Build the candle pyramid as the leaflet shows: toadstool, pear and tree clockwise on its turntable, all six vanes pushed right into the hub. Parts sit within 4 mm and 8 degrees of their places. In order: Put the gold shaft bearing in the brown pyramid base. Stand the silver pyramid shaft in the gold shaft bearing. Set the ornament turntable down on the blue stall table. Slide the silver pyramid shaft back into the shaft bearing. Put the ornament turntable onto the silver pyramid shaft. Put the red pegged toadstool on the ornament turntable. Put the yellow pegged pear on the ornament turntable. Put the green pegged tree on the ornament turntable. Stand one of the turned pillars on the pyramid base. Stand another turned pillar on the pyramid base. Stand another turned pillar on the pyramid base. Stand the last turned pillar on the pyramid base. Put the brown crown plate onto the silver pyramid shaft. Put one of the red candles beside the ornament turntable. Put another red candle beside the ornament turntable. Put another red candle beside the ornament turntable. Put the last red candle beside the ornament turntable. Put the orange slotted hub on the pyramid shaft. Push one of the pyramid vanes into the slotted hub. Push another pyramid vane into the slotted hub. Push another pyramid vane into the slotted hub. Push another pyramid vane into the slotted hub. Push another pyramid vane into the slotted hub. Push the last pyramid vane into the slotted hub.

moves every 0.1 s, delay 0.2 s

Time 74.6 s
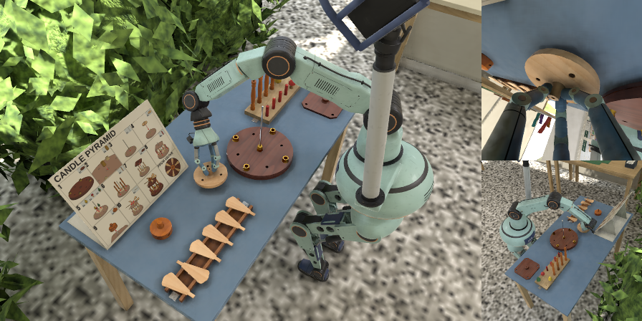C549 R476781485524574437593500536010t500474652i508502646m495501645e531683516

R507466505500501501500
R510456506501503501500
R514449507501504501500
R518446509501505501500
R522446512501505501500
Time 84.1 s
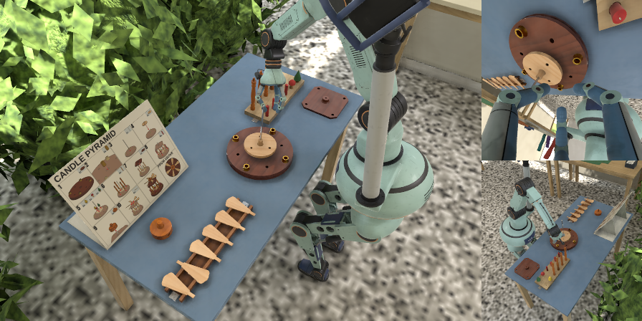C549 R533755546504587451599504515043t500471646i525515647m474514646e575641531

R524503557514490497500
R524505556515490497500
R524507558516490498500
R523509558516490498500
R522512557516489499500
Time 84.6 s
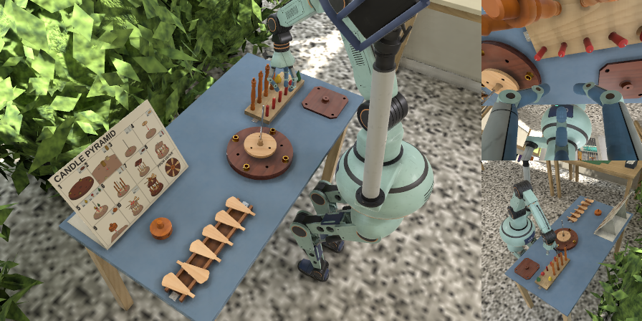C549 R546757578514596476595494531043t500471646i525515647m474514646e577644538

R520516556516489499500
R518521550515490500500
R514526542513492501500
R508525528509495500500
R503520514505497500500
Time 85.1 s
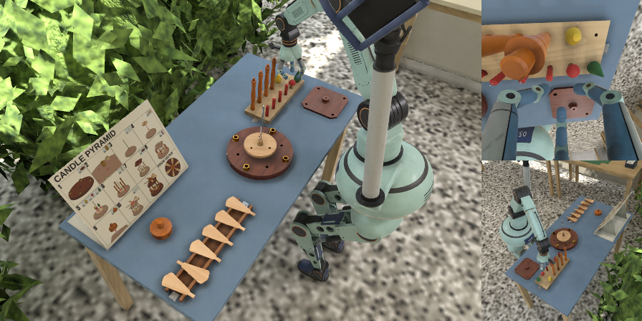C549 R556767607516599504588485544043t500471646i525515647m474515646e578649546

R501514505
R501508501
R500504500
hold
hold
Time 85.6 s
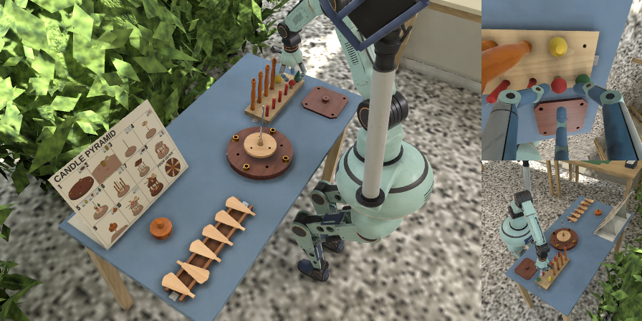C549 R556773611515598508587483546043t500471646i525515647m474515646e576652550

hold
hold
R500506500
R500513500
R500516500
R500515499
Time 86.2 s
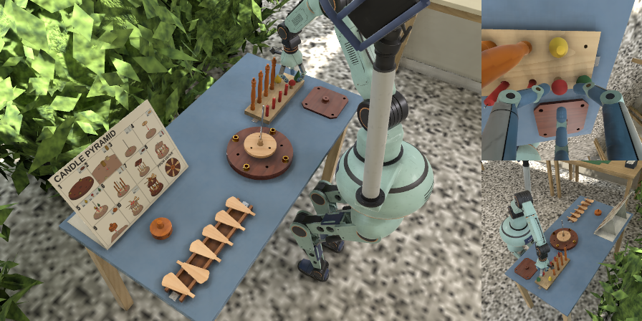C549 R556776610515598508587483546043t500471646i525515647m474515646e576653551

R500512499
R499508500
R500505500
hold
R500500500
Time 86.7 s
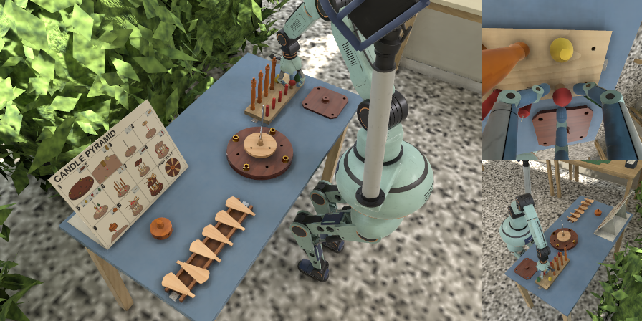C549 R556782610515598508587483546043t500471646i525515647m474515646e574656553

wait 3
Rt500505500i496497500m504498500
hold
Ri496497500
Rt500505500i495498500m504498500
Ri495498500m504498500
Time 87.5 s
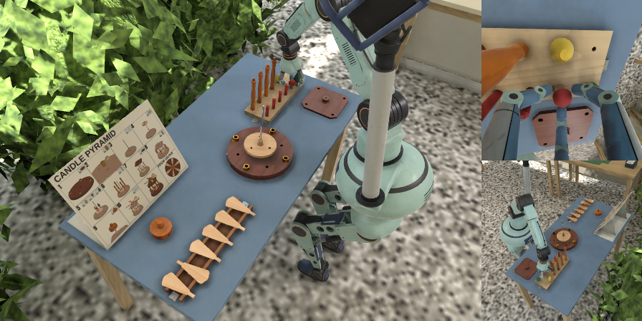C549 R556782610515598508587483546035t500475646i522512647m477513646e574656553

Rt500504500i495498500m504498500
Rt500501500i499499500m501500500
Rt500505498i493496496m506497497
Rt500510496i487492493m512493494
Rt500513494i483490491m516490492
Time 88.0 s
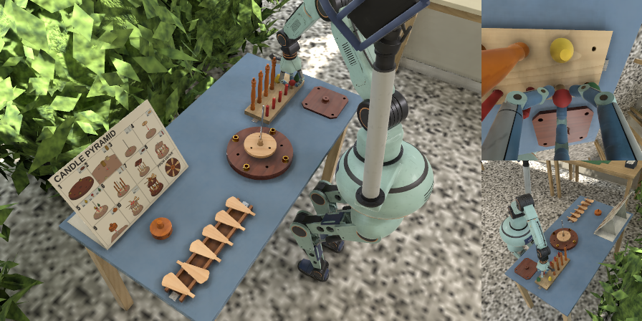C549 R556782610515598508587483546029t500478647i519511647m480512647e574656553

R500497500m516491492
R500492500
R500488500
R500487500
R500490500
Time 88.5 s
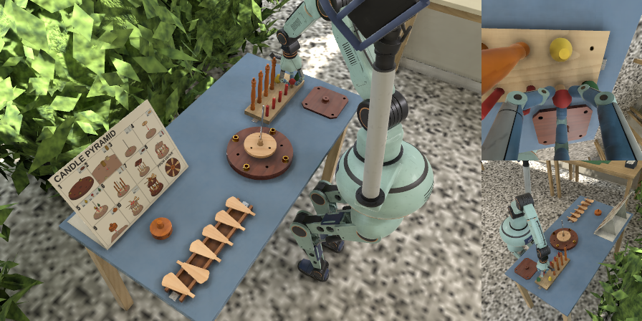C549 R556779610515598508587483546026t500480646i518510646m481511646e575654552

hold
R500499500
hold
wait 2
R499491497
R498480494500499500500
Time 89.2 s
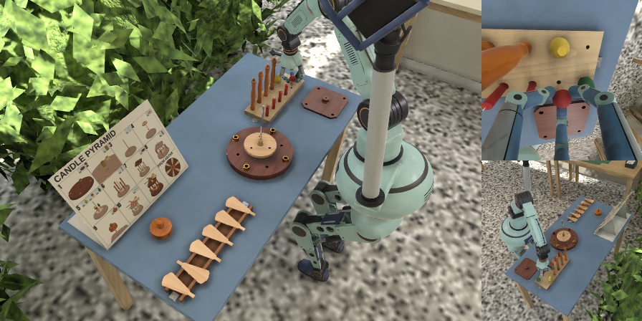C549 R556776610515598508587483546026t500480646i518510646m481511646e576653551

R497468487500498500500
R497460479500497500500
R496458468500493500500
R497461458500489500500
R498469450500486499500
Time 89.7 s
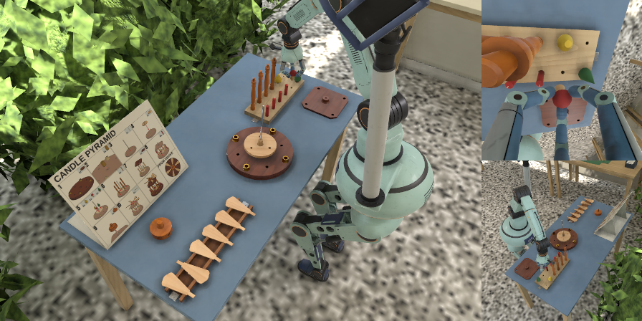C549 R555761603514598509585483549026t500480646i518510646m481511646e581642537

R498478445499482499500
R497486443499478499500
R496491441499476500500
R495495439499473500500
R493499439499470500500
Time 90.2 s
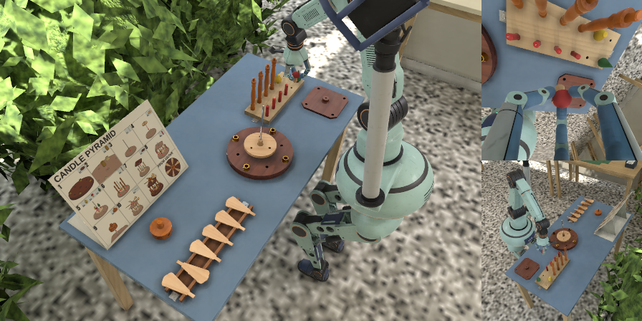C549 R554748575511598515564481574026t500480646i518510646m481511646e593630514

R491502440500467500500
R488504440500465500500
R486506442499463500500
R483508443499461500500
R479510445499458500500
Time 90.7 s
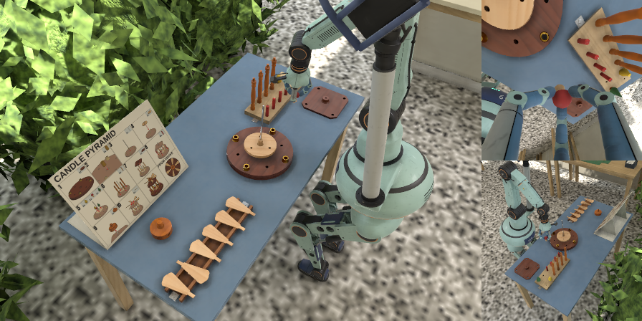C549 R550748543501598520511480597026t500480646i518510646m481511646e607626503

R475512447499455500500
R471516453499454500500
R469520461499456501500
R471527474498462501500
R476532487498470501500
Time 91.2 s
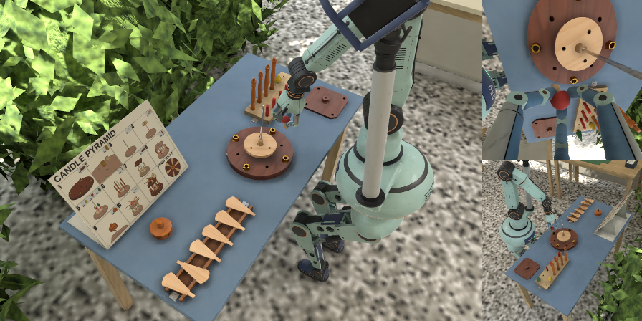C549 R538754515487598516438479576022t500482645i516509646m482510645e601627507

R484528497499482501500
R492521501499492501500
R498512501
R500507500500499500500
R500504500
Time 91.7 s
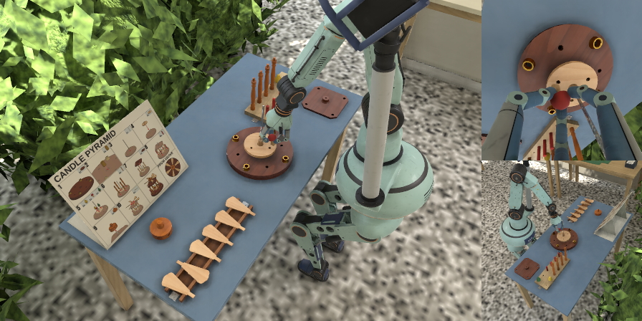C549 R529767510481598508415480548022t500482645i516509646m482510645e585631508

hold
hold
hold
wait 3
R500492500
R500485500
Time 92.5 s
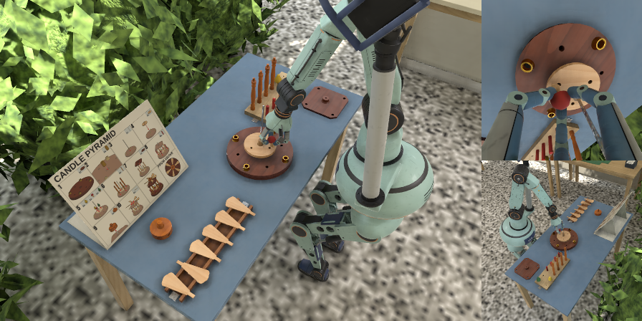C549 R529769510481598508414480548022t500482645i516509646m482510645e584632508

R500483500
R500485500
R500491500
R500497500
hold
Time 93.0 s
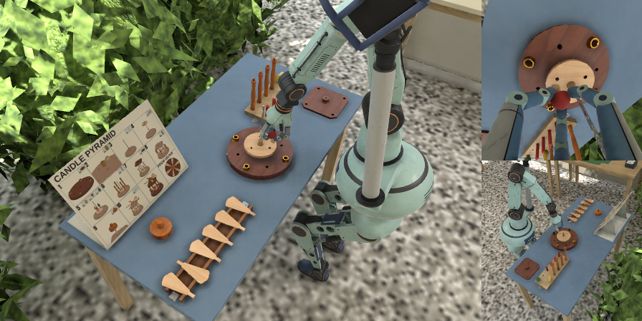C549 R529762510481598508414479548022t500482645i516509646m482510645e591629507

Rt500509496i485493492m515493493
B499500500
B490500500
B475500500
B461500500
B454501500
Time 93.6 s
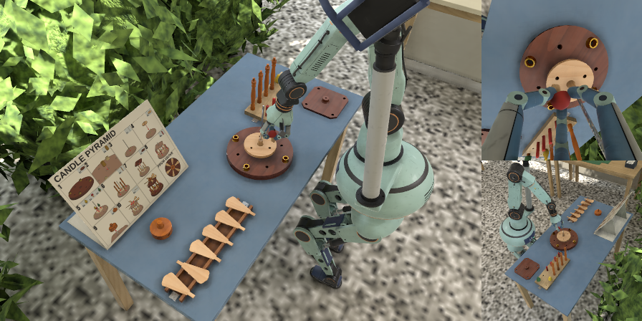C549 R531762509482598508414480548022t500482645i516510645m482510645e595629505

R501499499 B457501500
B469501500
B487500500
hold
hold
